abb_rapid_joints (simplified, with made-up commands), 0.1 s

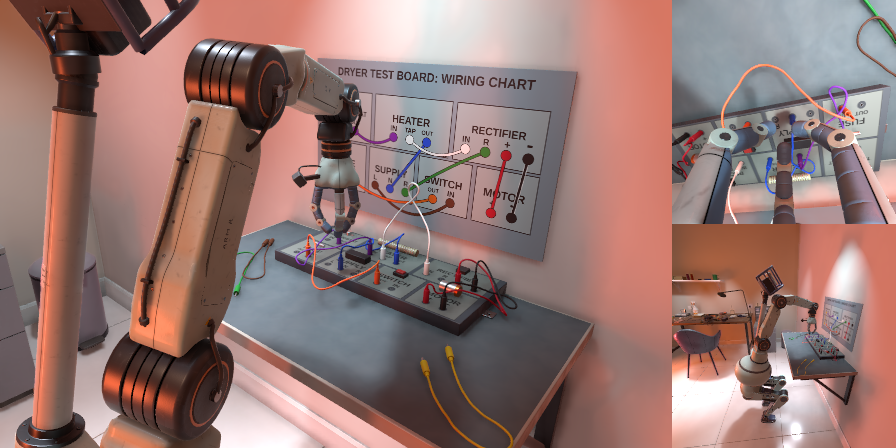R joints -20 4 89 -7 76 -27, 451 127 133, -3 -5 -100, 67 74 -5, 21, tips 0 -19 147, 16 9 146, -16 9 146. Torso joints 19. Base. Camera -260 -480 505, 71 61 -36, 65 -76 1
MoveAbsJ [-19.6,4.2,89.0,-6.8,76.0,-27.3], v10, fine, tool0;
g_MoveTo 21.2;
Set_thumb [0.0,-19.1,146.7];
Set_index [16.0,9.2,146.4];
Set_middle [-15.7,9.3,146.5];
Set_torso [19.2];
Set_base [0.0,0.0,0.0];

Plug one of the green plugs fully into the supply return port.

MoveAbsJ [-27.0,2.3,94.1,-8.3,76.4,-18.1], v400, fine, tool0;
g_MoveTo 21.7;
Set_thumb [0.0,-18.4,146.9];
Set_index [16.0,9.3,146.3];
Set_middle [-15.8,9.5,146.4];
